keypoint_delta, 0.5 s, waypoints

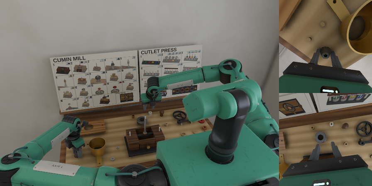R 58 771 1021, -9 94 33, 97 0 26, 40. L -333 904 786, 0 100 -1, 75 -1 -66, 38. Camera 932, 0 55 84, 100 0 0

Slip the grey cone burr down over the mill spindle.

R522595603493493518492492520 L492501507497500502504500496
